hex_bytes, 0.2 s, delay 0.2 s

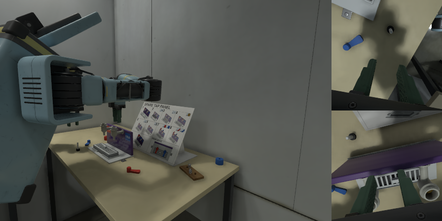R -277 200 993, 0 100 -1, 70 0 -72, 35. L -530 224 988, -1 100 0, -59 -1 -81, 35. Base. Camera 376, 0 14 99, 100 -1 0

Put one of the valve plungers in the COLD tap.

935682953800800800ADA800800800800800800AF0800800800
